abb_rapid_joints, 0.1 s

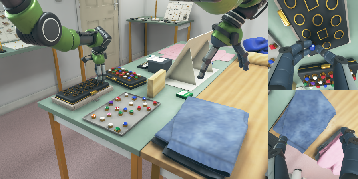R joints -13 58 32 25 -111 38, 723 -21 260, 19 6 -98, 91 -39 15, 126, tips 0 -75 146, 12 74 147, -12 74 147. L joints 30 29 52 -35 -58 -117, 570 563 72, 0 -1 -100, 17 99 0, 7, tips 0 13 145, 12 -12 146, -12 -12 146. Torso joints 715. Camera 108 -409 503, 52 74 -42, 82 -57 -1
T_ROB_R: MoveAbsJ [-13.4,58.0,31.9,24.7,-110.9,38.1], vmax, fine, tool0;
T_ROB_R: g_MoveTo 126.1;
T_ROB_R: Set_thumb [0.0,-74.8,145.6];
T_ROB_R: Set_index [11.5,73.6,146.7];
T_ROB_R: Set_middle [-11.5,73.6,146.7];
T_ROB_L: MoveAbsJ [29.9,28.8,52.4,-35.1,-58.2,-116.8], vmax, fine, tool0;
T_ROB_L: g_MoveTo 7.4;
T_ROB_L: Set_thumb [0.0,12.7,144.9];
T_ROB_L: Set_index [11.5,-11.7,146.1];
T_ROB_L: Set_middle [-11.5,-11.9,146.2];
Set_torso [715.2];

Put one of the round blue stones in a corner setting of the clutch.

T_ROB_R: MoveAbsJ [-13.4,58.0,31.8,24.7,-110.9,38.1], vmax, fine, tool0;
T_ROB_L: MoveAbsJ [29.9,29.4,50.0,-35.8,-56.7,-115.5], vmax, fine, tool0;
T_ROB_L: g_MoveTo 0.0;
T_ROB_L: Set_thumb [0.0,7.7,142.9];
T_ROB_L: Set_index [11.5,-6.7,144.1];
T_ROB_L: Set_middle [-11.5,-6.9,144.2];
